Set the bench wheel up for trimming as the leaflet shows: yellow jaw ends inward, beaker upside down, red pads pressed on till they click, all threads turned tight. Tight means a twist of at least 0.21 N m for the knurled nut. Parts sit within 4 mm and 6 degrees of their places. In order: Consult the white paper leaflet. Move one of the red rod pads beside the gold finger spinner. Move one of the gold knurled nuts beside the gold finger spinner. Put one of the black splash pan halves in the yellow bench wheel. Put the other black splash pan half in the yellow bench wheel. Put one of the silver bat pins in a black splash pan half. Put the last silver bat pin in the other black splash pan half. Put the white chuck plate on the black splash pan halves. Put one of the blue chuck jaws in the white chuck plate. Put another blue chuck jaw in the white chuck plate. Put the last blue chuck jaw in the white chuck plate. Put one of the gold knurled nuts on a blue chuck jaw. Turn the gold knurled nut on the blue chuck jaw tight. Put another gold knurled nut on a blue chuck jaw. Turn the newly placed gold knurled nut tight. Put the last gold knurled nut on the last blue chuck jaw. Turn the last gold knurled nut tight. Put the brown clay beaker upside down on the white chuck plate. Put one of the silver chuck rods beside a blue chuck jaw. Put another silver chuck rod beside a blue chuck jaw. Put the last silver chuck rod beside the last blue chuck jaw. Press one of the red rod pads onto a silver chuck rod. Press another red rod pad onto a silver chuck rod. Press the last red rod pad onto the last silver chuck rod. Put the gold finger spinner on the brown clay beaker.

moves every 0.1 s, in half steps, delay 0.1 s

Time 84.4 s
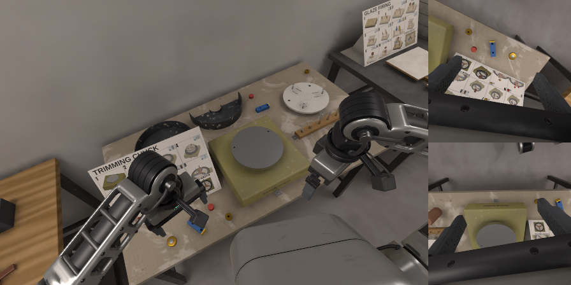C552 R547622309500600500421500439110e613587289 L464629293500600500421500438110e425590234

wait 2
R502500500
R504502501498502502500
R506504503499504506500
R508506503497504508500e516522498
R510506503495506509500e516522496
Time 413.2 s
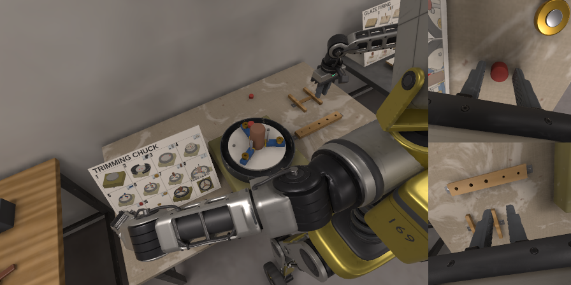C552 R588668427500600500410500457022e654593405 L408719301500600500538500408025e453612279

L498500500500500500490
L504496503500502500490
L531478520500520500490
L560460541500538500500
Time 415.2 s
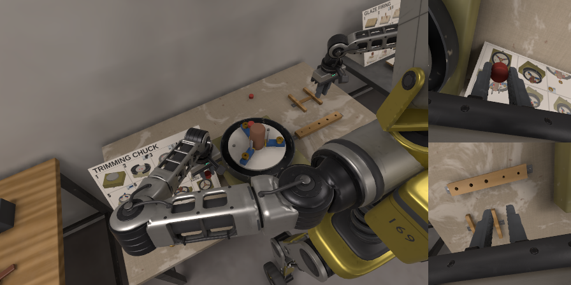C552 R588668427500600500410500457022e654593405 L475674348500600500410500456025e450598283

L575450553500548500500e498482579
L575450553500548500500e506480584
L575450553500548500500e511482585
L575450553500548498500e517484589
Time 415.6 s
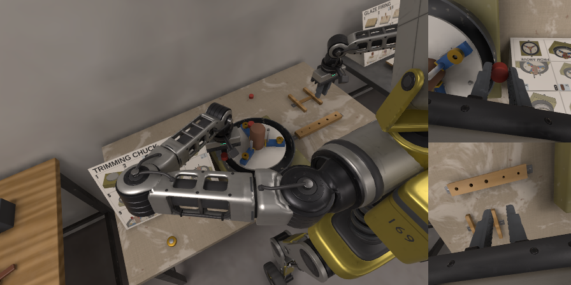C552 R588667427500600500410500457022e654593405 L491663359500600500400500490025e451594301

L575450553500548498500e523478588
L575450553500548500500
L573454551500548500500
L566462546500546500500
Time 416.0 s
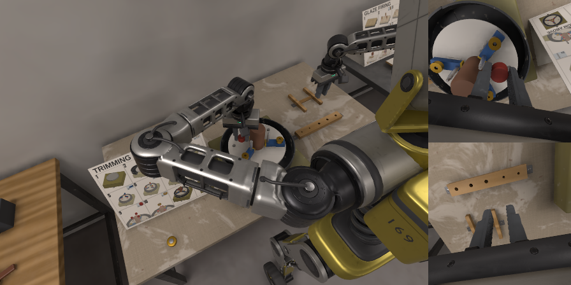C552 R588667427500600500410500457022e654594405 L507653370500600500403500526025e457589319

L544492531500530500500
L520516516
L505520505
hold
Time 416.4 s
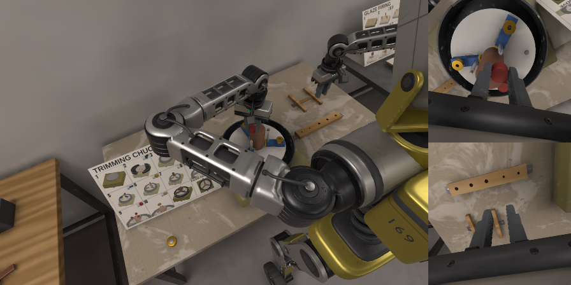C552 R588668427500600500410500457022e654594405 L513653375500600500408500539025e460590326

hold
hold
L492510485
L486520471
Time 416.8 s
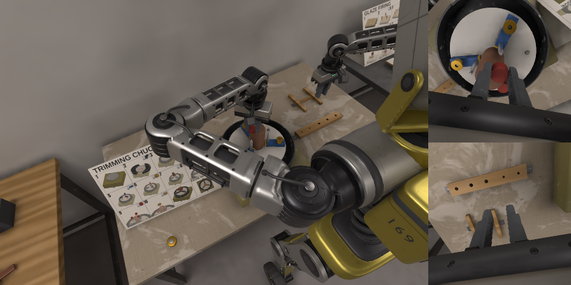C552 R588668427500600500410500457022e654594405 L512654374500600500408500538025e460590325

L491532479
L499536494
L503532506500502500500
L505522507
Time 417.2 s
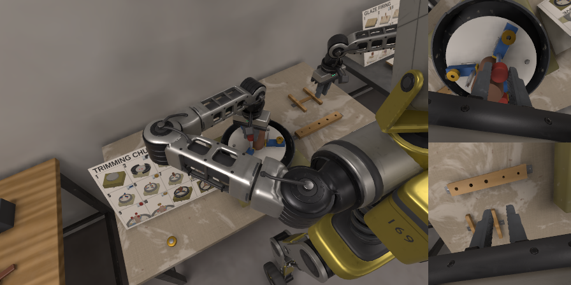C552 R588668427500600500410500457022e654594405 L511661372500600500408500539025e459594324

L503516506
L502510502
L500508500
L500508500
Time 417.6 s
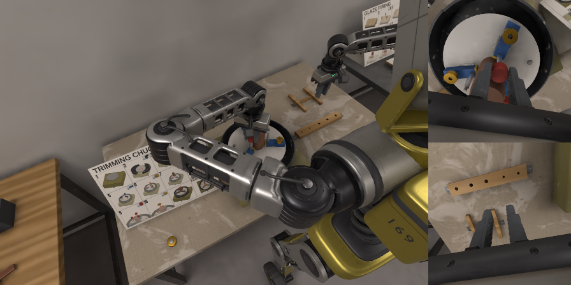C552 R588668427500600500410500457022e654594405 L512663372500600500408500539025e459595325

hold
hold
hold
L500504500
L500508500
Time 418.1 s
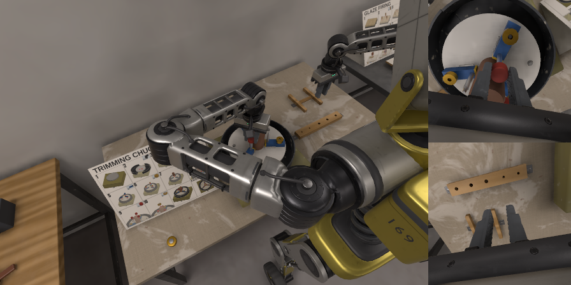C552 R588668427500600500410500457022e654594405 L512664372500600500408500539025e459596325

L500510500
L500510500
L500510500
L500512500
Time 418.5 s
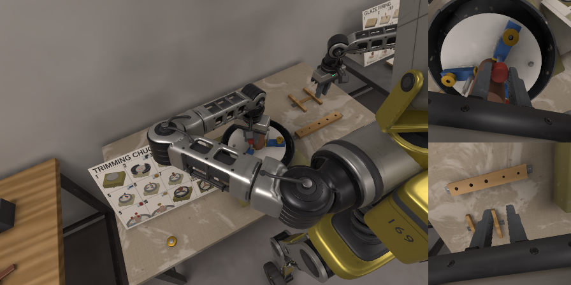C552 R588667427500600500410500457022e654594405 L512666372500600500408500539025e459596325

L500516498
L500518498
L500518498
hold
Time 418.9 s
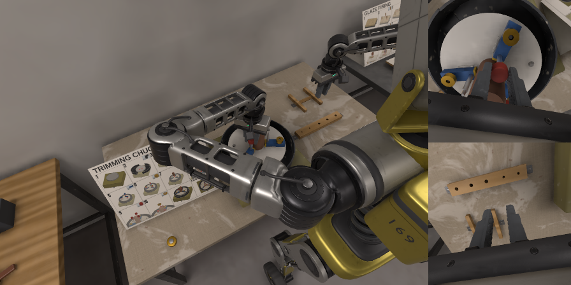C552 R588667427500600500410500457022e654594405 L512666372500600500408500539025e459597325

hold
L500508498
L500502498498500498513
L500500500
L500498500500500500500
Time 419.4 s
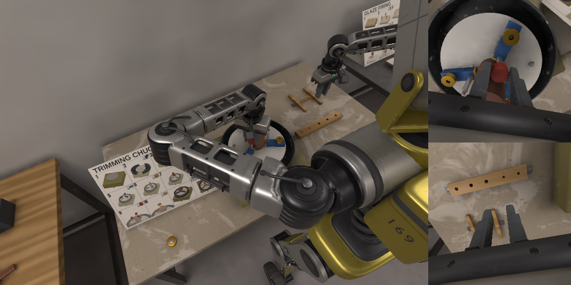C552 R588668427500600500410500457022e654594405 L512666372500600500408500539038e459597325

hold
L500492500
L500462500
L498432500500498500500e500460496
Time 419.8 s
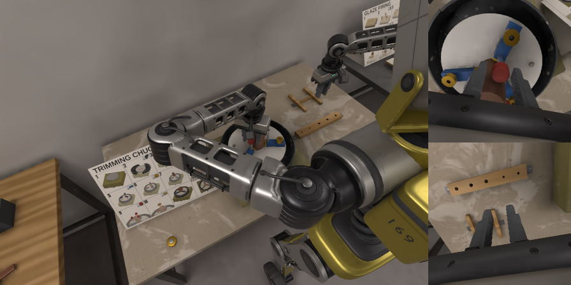C552 R588667427500600500410500457022e654594405 L512665372500600500408500539038e459595325

L494426499500492500500
L485440496500480500500
L473462493500458500500
L461480491500440500500
